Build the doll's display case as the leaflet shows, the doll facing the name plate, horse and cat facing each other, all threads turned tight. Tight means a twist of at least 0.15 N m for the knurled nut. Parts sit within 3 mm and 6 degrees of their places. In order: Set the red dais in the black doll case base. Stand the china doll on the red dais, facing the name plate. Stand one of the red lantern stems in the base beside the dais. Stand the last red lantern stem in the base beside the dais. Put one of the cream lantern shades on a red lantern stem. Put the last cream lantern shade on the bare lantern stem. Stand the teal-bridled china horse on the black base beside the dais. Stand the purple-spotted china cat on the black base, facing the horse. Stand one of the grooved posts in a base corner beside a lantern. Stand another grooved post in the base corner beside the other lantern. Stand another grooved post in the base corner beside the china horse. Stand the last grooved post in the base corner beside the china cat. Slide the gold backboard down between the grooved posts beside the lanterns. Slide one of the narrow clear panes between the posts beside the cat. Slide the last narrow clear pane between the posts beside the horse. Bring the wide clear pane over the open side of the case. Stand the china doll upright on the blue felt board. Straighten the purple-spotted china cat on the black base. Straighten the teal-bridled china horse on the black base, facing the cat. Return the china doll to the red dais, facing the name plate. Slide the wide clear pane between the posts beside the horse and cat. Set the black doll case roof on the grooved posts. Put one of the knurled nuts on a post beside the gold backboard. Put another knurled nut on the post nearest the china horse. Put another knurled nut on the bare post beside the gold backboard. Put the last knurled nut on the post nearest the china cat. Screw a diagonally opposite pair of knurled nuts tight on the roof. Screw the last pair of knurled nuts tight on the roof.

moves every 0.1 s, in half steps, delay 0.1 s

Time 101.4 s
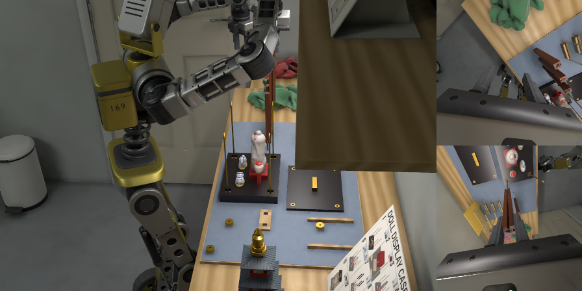C533 R531684673502599514401500513019e514658601 L509723765500600500556500417057e442684785

R502522500
R502516500
hold
hold
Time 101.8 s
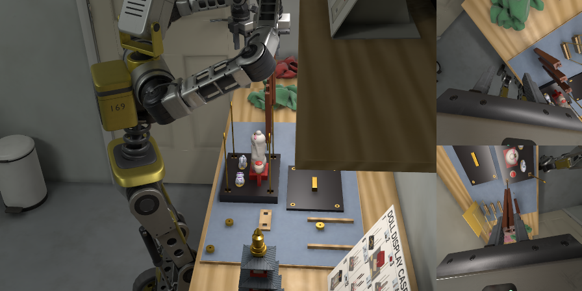C533 R531687674502599514401500513019e515659601 L509723765500600500556500417057e442684785

R500526500
R500554500
R500574500
R500582500
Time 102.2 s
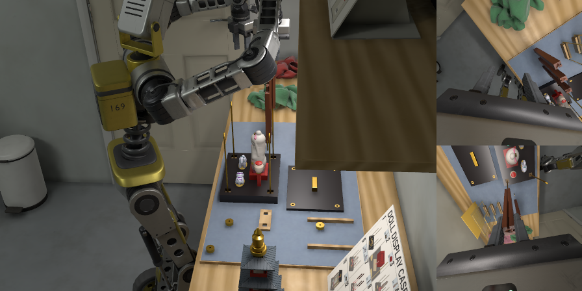C533 R531693674502599514401500513019e516662599 L509723765500600500556500417057e442684785

R500586500
R500586500
R500584500
R500586500e507532489
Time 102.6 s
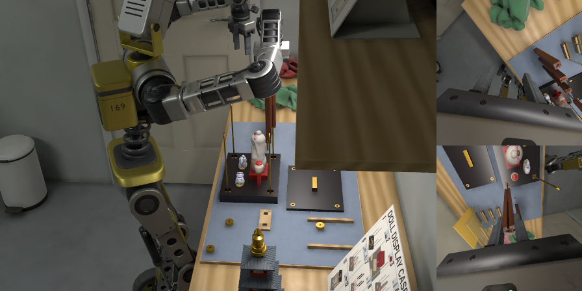C533 R531712674502599514401500513019e519671596 L509723765500600500556500417057e442684785

R500586500
R500582500
R500572500
R500560500
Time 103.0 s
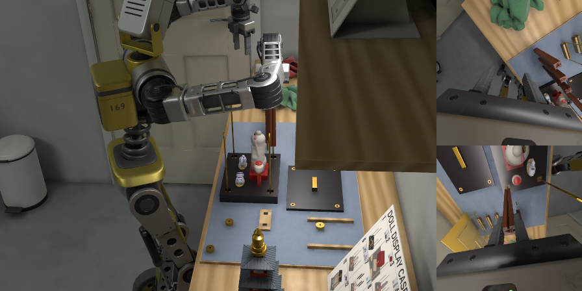C533 R531731674502599514401500513019e520679595 L509723765500600500556500417057e442684785

R500544500
R500530500
R500524500
R500522500
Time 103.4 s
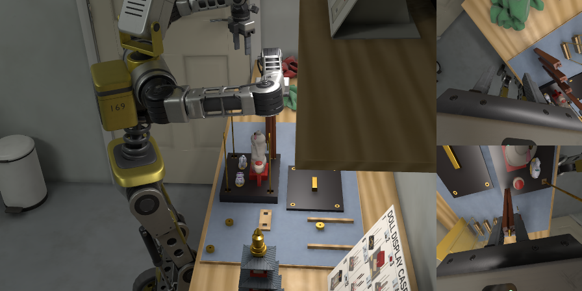C533 R531741674502599514401500513019e521684594 L509723765500600500556500417057e442684785

R500512500
hold
hold
R500502500500500500511
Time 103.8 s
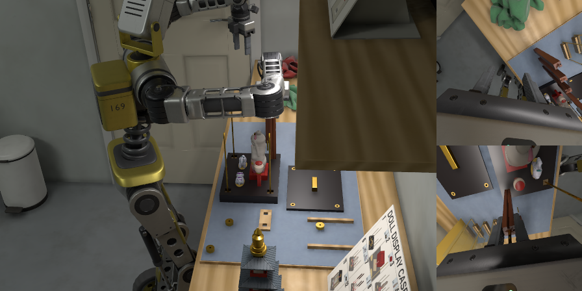C533 R531744674502599514401500513019e521685595 L509723765500600500556500417057e442684785

hold
hold
hold
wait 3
R500470500
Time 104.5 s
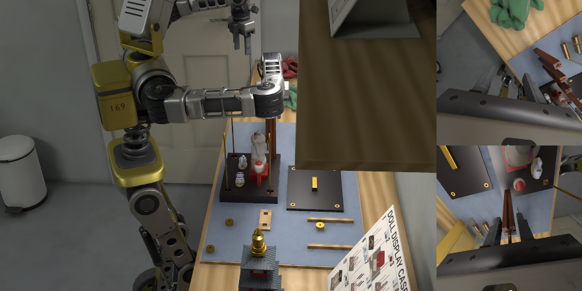C533 R531745674502599514401500513030e521686595 L509723765500600500556500417057e442684785

R500440500
R500426500
R501428504500500500503
R501442520
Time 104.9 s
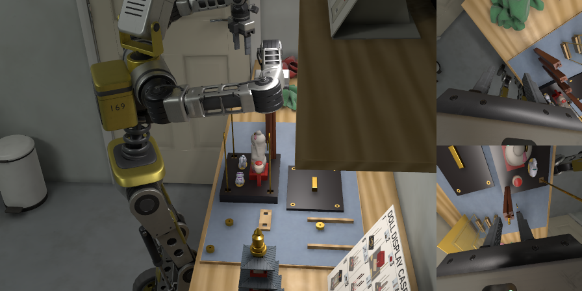C533 R531732674502599514401500513031e521681594 L509723765500600500556500417057e442684785

R501458538
R498474563
R494488579500500500504e502486576
R493506590e499494585
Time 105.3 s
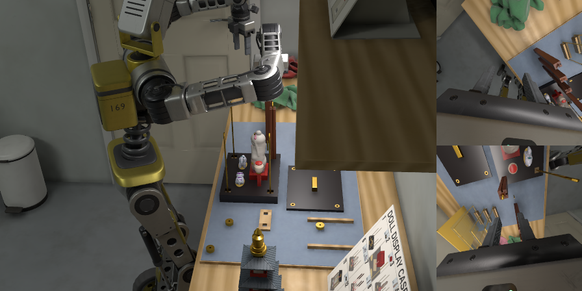C533 R530724684502599514401500513037e521676603 L509723765500600500556500417057e442684785

R495522589502500500500e497506587
R497540585
R498554577500500500500
R498556561
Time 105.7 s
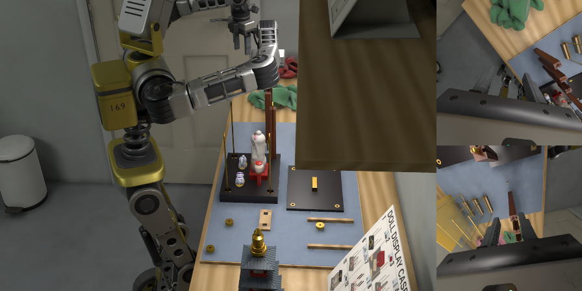C533 R529730704502599514401500513037e520677622 L509723765500600500556500417057e442684785

R501548542500500500503
R501528522
hold
hold
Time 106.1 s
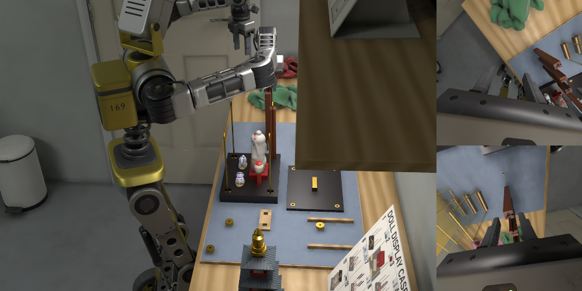C533 R529738712501599514401499513037e518682633 L509723765500600500556500417057e442684785

hold
hold
hold
hold
R502522500
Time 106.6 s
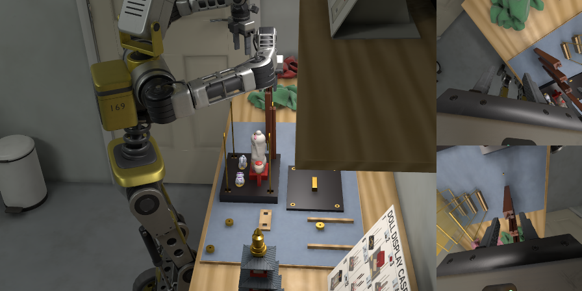C533 R529738711501599514401500513040e518682632 L509723765500600500556500417057e442684785

R502546500
R500552500500502500500
R498546500
R500528500
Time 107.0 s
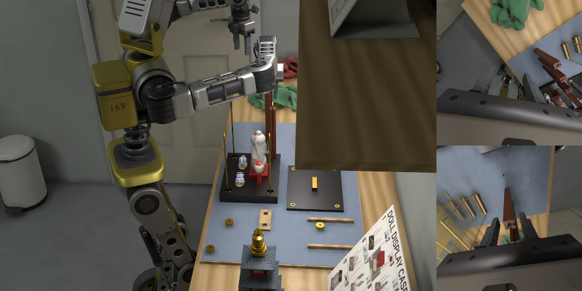C533 R530748711502599514401500514040e519687633 L509723765500600500556500417057e442684785

hold
hold
R500498500500500500460
hold
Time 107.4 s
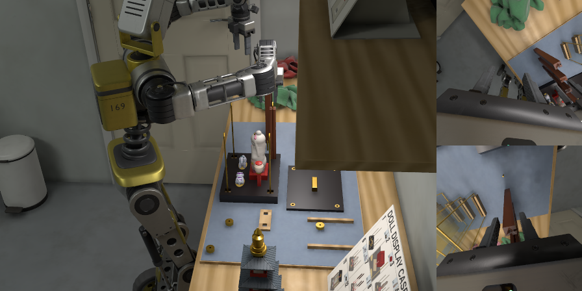C533 R530749711502599514401500514040e519688633 L509723765500600500556500417057e442684785

hold
hold
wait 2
R500466500
R500432500
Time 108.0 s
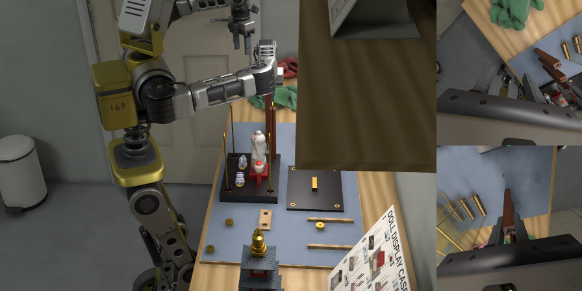C533 R530746711502599514401500514020e519687632 L509723765500600500556500417057e442684785

R500410498
R499400496
R499394492
R498396488
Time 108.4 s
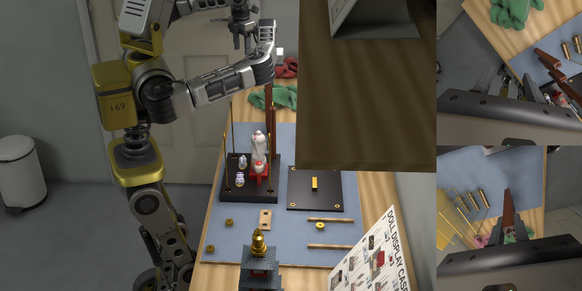C533 R529725710502599514401500514020e517676632 L509723765500600500556500417057e442684785

R497398478
R496400468
R497406458
R495412448
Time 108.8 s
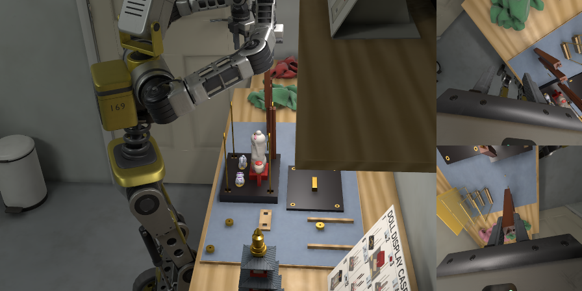C533 R529705705502599514401500514020e516668629 L509723765500600500556500417057e442684785

R494418436
R491428427
R491440416
R491450410e492476422
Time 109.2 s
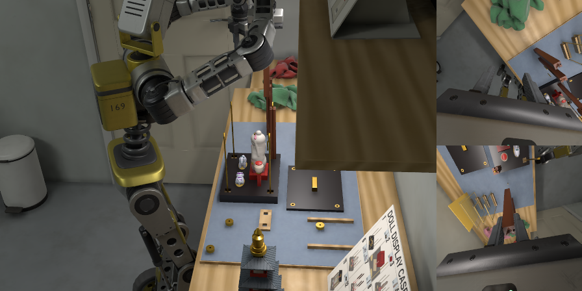C533 R527688690502599514401500514020e515660618 L509723765500600500556500417057e442684785

R492460404e483470413
R491468400e483480409
R491474398e478486408
R493480398e472490409
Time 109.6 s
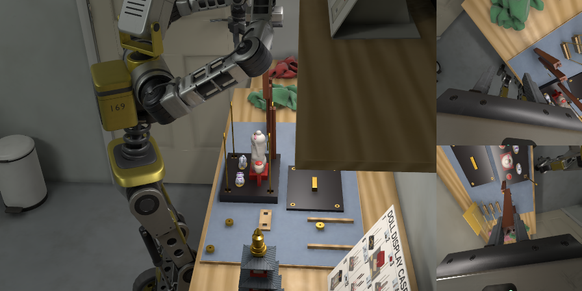C533 R525679666502599514401500514020e511654594 L509723765500600500556500417057e442684785

R495482398e465494412
R497482398500498500500e463500416
R501488397e468514419
R503500397e464518424
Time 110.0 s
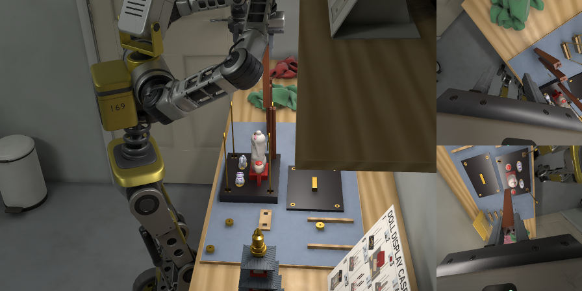C533 R524675646502599515401500513020e505654579 L509723765500600500556500417057e442684785

R502514405e461522428
R500522419e468530438
R499534446e480532456
R498542472
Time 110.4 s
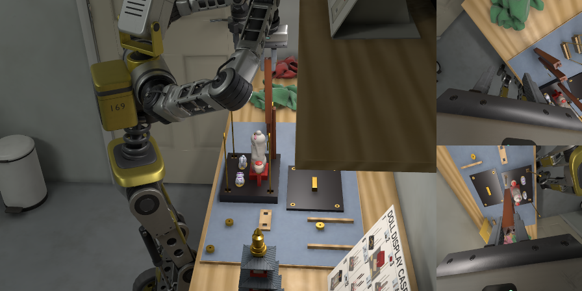C533 R524679626502599515401500513020e497659563 L509723765500600500556500417057e442684785

R499528490
R500508498
hold
hold
R502512500
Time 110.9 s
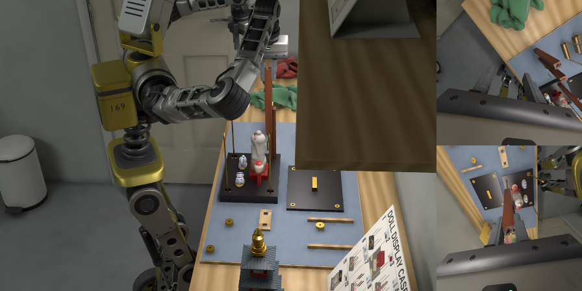C533 R524684624502599514401500513020e496663559 L509723765500600500556500417057e442684785

R502522500
R502516500
hold
R500500500
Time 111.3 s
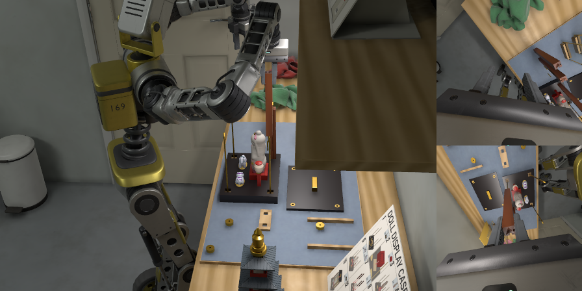C533 R524687624502599514401500513020e496665558 L509723765500600500556500417057e442684785

hold
R500504500
R500526500
R500552500
R500570500
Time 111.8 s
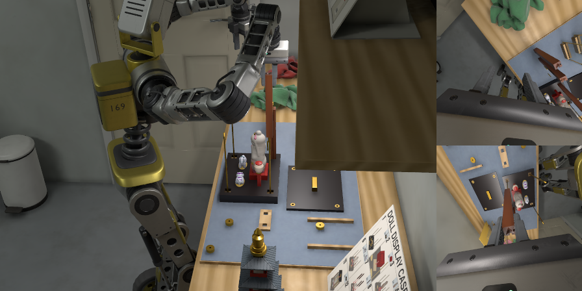C533 R524689624502599514401500513020e496666557 L509723765500600500556500417057e442684785

R500582500
R500586500e492528483
R500586500
R500584500
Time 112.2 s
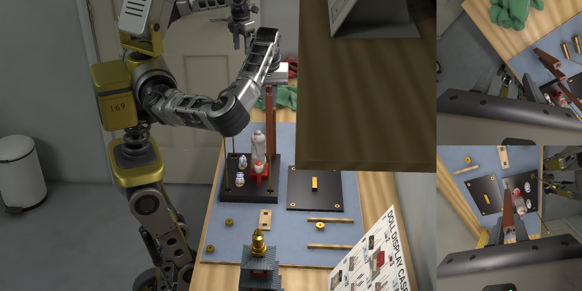C533 R524707624502599514401500513020e494673553 L509723765500600500556500417057e442684785

R500586500
R500584500
R500582500
R500574500
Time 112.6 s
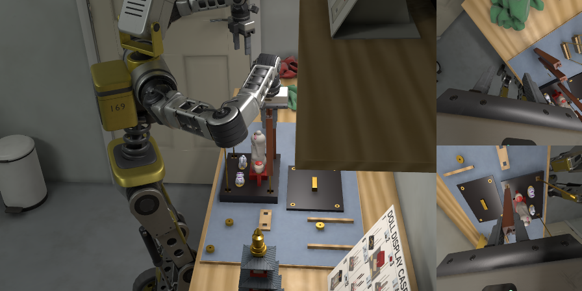C533 R524728624502599514401500513020e494681551 L509723765500600500556500417057e442684785

R500560500
R500542500
R500530500e500498500
R500524500e500496500
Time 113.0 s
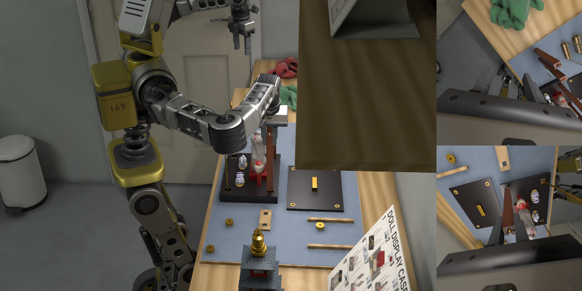C533 R524740624502599514401500513020e494684550 L509723765500600500556500417057e442684785

R500520500e502504502
R500514500
hold
hold
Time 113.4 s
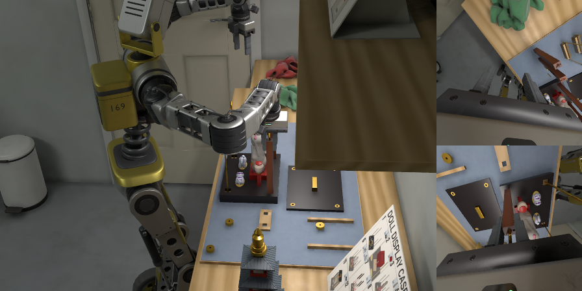C533 R524744624502599514401500513020e494684551 L509723765500600500556500417057e442684785

R500502498500500500510
hold
hold
hold
